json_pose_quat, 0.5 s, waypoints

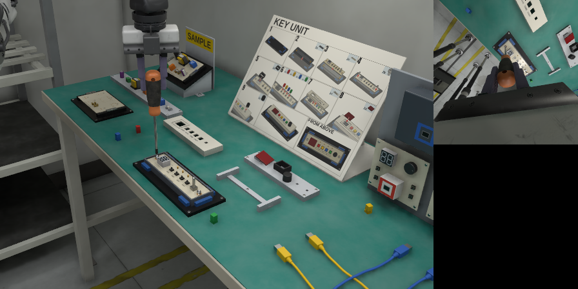R 565 -88 207, -1 -3 -100, 89 -46 0, 31. Base. Camera 101 -936 602, 52 70 -49, 81 -59 2
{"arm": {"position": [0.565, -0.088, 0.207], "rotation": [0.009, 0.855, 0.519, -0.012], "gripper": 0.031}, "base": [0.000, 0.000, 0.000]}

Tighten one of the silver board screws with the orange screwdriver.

{"arm": {"position": [0.565, -0.087, 0.198], "gripper": 0.022}}
